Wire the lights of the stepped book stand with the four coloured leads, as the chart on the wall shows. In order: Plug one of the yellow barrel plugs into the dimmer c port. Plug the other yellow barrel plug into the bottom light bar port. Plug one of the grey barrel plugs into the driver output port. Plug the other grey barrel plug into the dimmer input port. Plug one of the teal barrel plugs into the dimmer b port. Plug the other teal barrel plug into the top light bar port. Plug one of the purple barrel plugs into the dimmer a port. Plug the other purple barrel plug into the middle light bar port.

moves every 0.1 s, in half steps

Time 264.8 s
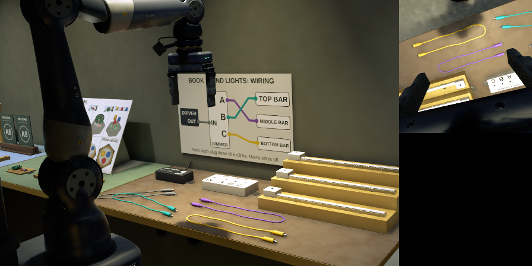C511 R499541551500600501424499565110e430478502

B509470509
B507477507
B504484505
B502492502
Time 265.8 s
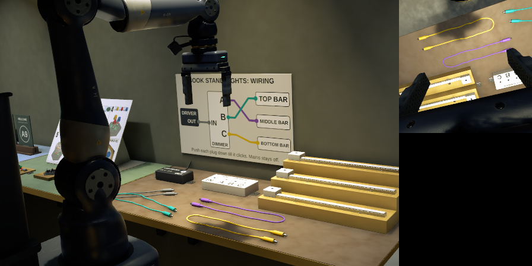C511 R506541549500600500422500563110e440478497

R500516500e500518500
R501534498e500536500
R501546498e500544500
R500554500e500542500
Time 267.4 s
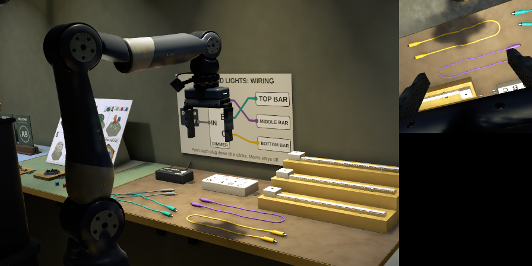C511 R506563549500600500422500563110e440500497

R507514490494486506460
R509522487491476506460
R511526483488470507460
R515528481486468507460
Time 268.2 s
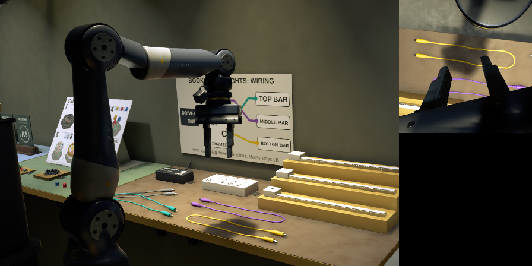C511 R512574542494598479403500524039e449500504

R516528484483468503500
R516528484484468502500
R513528485484468502500
R513528485483468500500
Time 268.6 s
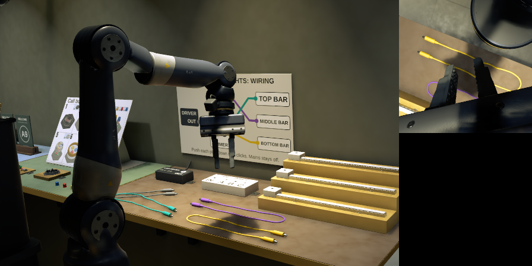C511 R514580539499595468400499503026e452501507

R513528485484470499500
R513528485485468497500
R514528483483468496500
R513528485483468496500
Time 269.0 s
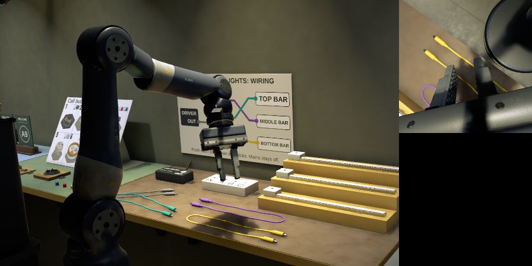C511 R518587535511589456403500476026e454502510

R514528486484468494500
R514528486486468493500
R512528486486468493500
R512528486486468493500
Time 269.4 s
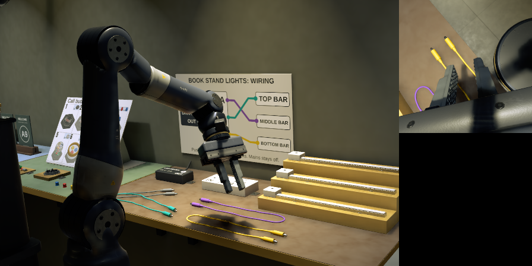C511 R521594532526583450412500453026e454502511

R513530485486468493500
R513530485487468491500
R512528486488468489500
R511524488489472491500
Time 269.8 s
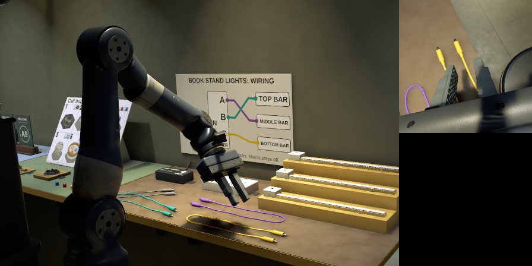C511 R523600529544575450426499433026e453502511

R508520491493478493500
R507516493494482494500
R504510493496486495500
hold
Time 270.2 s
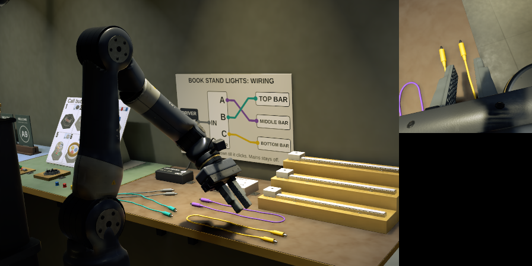C511 R525603528553571453434499425026e453502512

hold
R500500500
hold
R501502498
R513512492501500498500
R526524483
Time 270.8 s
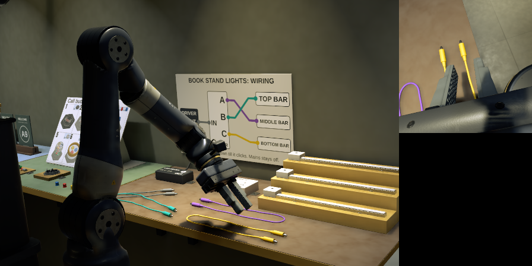C511 R526604527553571454434500425026e454502512

R534532477500498500500
R537538477
R538542475
R536540476
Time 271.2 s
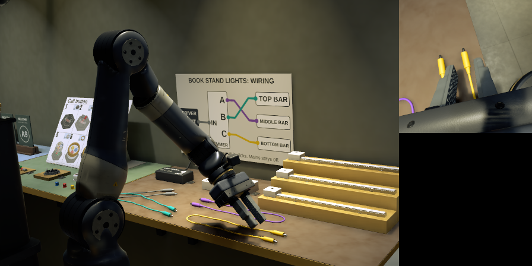C511 R534613522554571454435500424026e462505516

R525538481
R515532488
R507524493
R503516495
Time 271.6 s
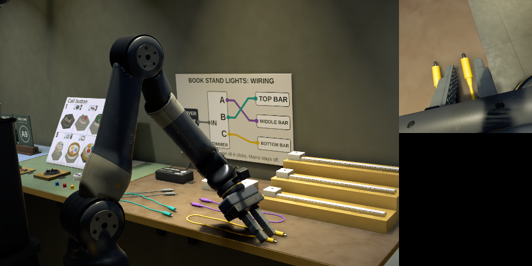C511 R538620519554571454435500424026e469507519

hold
R501506498500498500500
hold
hold
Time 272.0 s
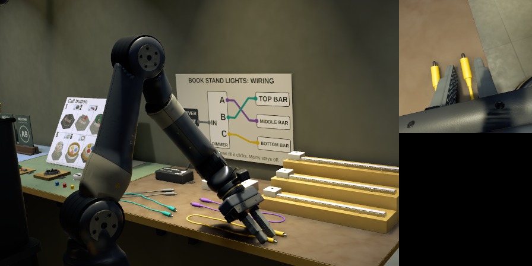C511 R538620519554570454435500424026e469508519

R501506498502500501474
hold
hold
hold
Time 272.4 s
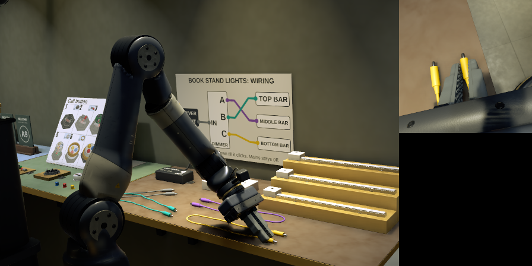C511 R538620519554570454435500424010e469508519

R503504499
R503492499
R503476499
R500452500505504503500
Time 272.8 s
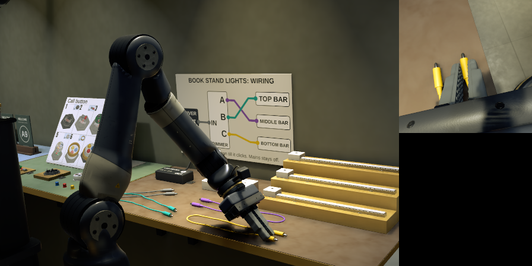C511 R538618519554571454435500424010e468507518

R499438502509508511500
R500432514515512517500
R499436531520514521500
R496446548523516523500
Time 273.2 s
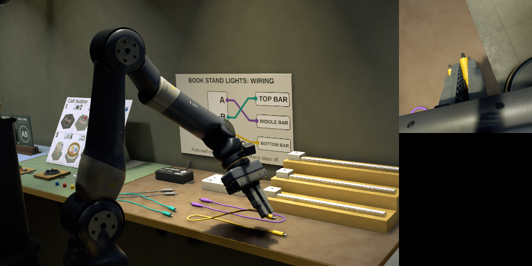C511 R538604523542581459429501429010e459503510

R496458560525516524500
R496468567525516524500
R495474572524516521500
R496482574525516520500
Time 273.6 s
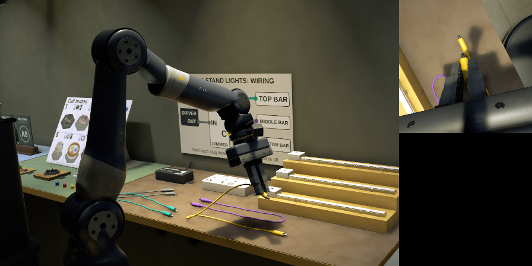C511 R537596537523593472421500438010e461503512

R496488574527516521500
R496492574528516519500
R495496576528516519500
R493500575529516517500
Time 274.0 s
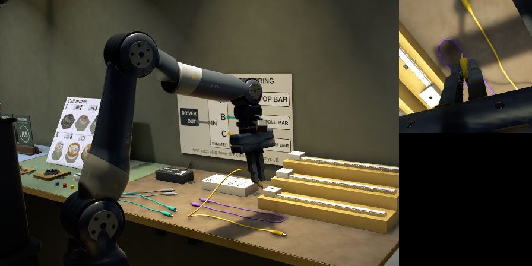C511 R536594554506599490414500448010e467506516

R495500576530516516500
R495500576530516516500
R494502578530518516500
R494502578532518514500
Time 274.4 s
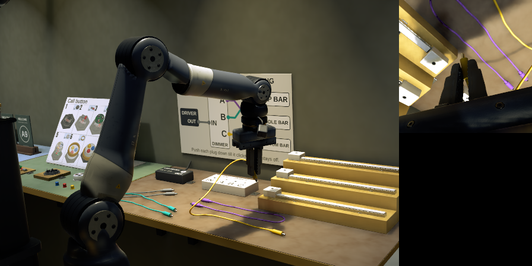C511 R535594571495599512409500459010e472509519

R494500578531516511500
R492496579533516512500
R492496577531516511500
R494494578532518510500
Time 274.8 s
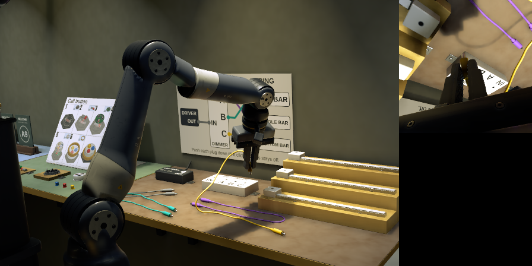C511 R534593589489593536404500471010e475511522

R494494578533518508500
R495500576533516508500
R493508575534516506500
R494524563530514506500
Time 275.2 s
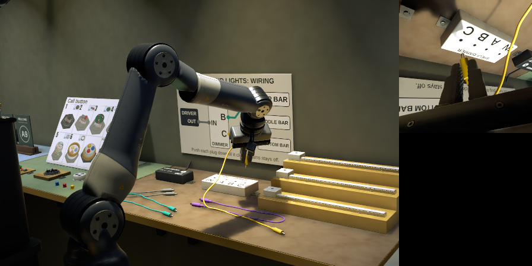C511 R533593606490580559401500483010e477512525

R495536547524512504500
R495536533514508500500
R495530521507504500500
R496518509
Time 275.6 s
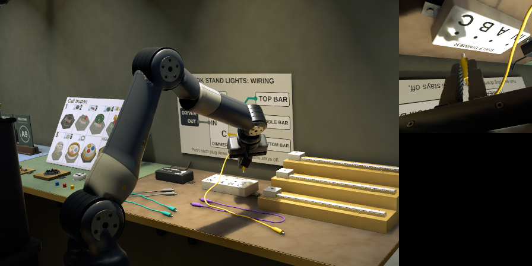C511 R532600615493572569401500489010e479515529

hold
hold
hold
hold
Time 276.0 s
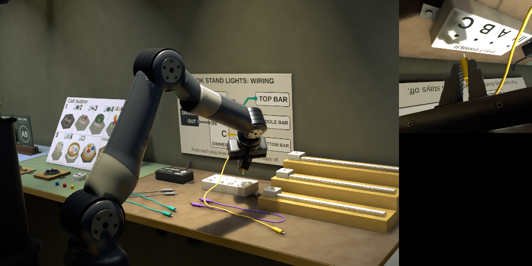C511 R532601615493572569401500489010e479516529

hold
hold
R499496497
hold
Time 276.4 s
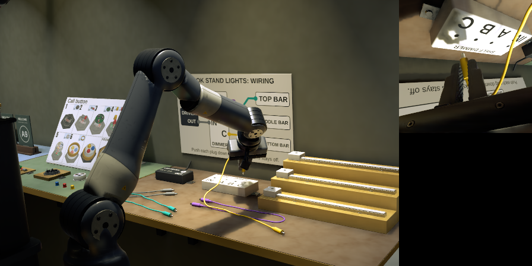C511 R532601615493572569401500489010e479515529

hold
hold
R502512494
R502524489
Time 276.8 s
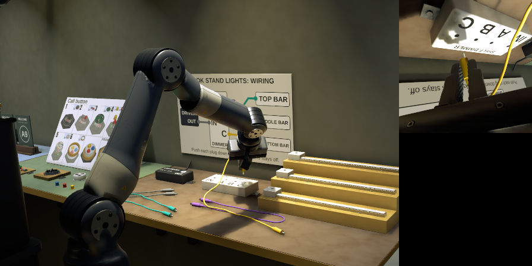C511 R532602615493572569401500489010e480516529

R504524491
R502516494
hold
R499502497
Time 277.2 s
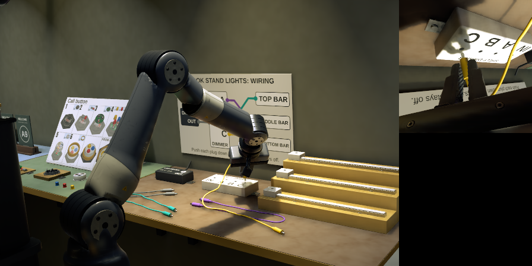C511 R533606613493572569401500489010e481517530

hold
R498500499
hold
R498498499
hold
R498500499
R500506500
R500510500
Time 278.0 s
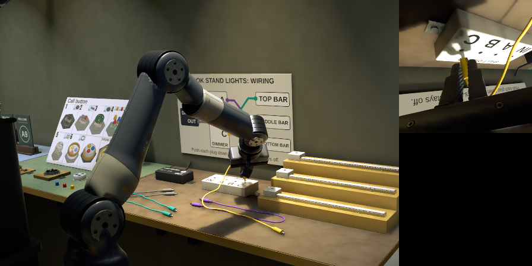C511 R533607613493572569401500489010e482517530

R500510500
R500508500
R500514500
R500514500
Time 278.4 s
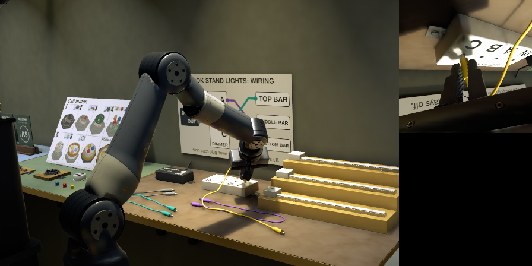C511 R533609613492572569401500489010e482518531

hold
hold
R500514500
R500520500
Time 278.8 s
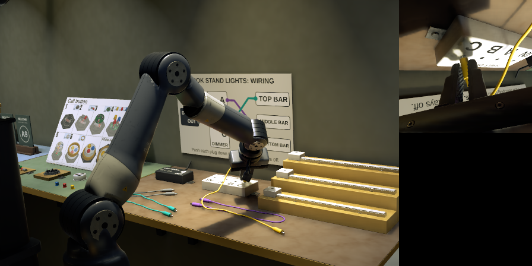C511 R533609613493572569401500489010e483518531

R500522500
R500522500
hold
hold
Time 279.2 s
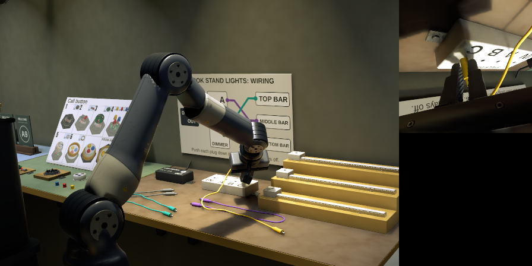C511 R533610613493571570401500489010e483518531

R498508499
R498498499
R498496499
hold
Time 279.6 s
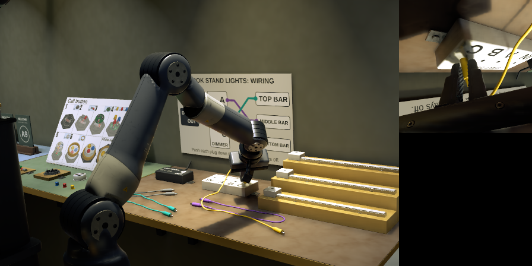C511 R533610613493572569401500489010e483518531

hold
R499496497500500500516
hold
hold
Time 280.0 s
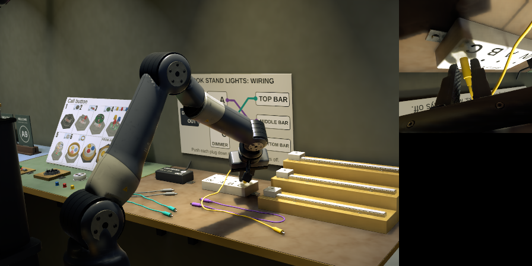C511 R533610613493572569401500489021e483518531

hold
R501492491
R502480475
R504460455493498500500
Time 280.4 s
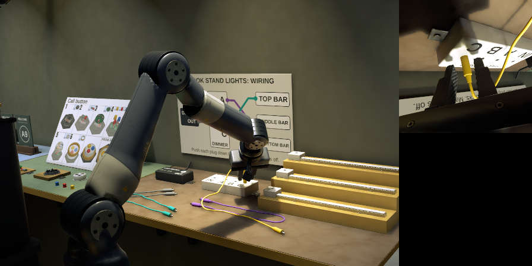C511 R533608611493572569401500489026e482517529

R506440441481494499500
R509422441473492497500
R507414447470492494500
R508408452467492495500
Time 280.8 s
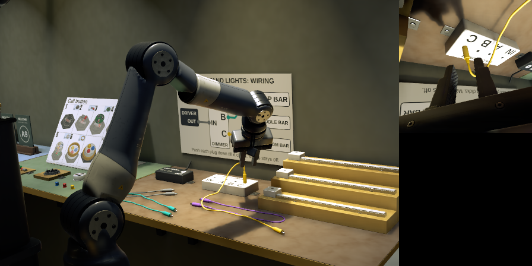C511 R534592599491583555401500484026e475511522

R507406457466492494500
R506404458466492494500
R505404460467490492500
R504406455467490492500
